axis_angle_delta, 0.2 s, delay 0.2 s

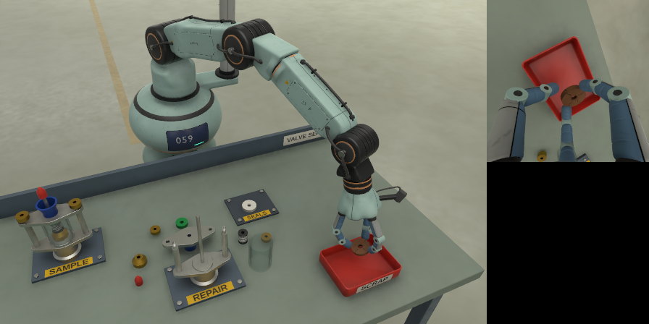R 713 240 887, 27 9 -96, 54 -84 8, 40, tips 0 -25 144, 27 13 146, -27 13 146. Base. Camera 1126 -243 1566, -73 31 -61, 40 92 0

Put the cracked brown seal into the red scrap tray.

position: 0.3 0.6 -3.9; gripper: 2.5; thumb: 0.0 0.0 0.0; index: -0.7 -0.1 -0.2; middle: 0.7 -0.1 -0.2
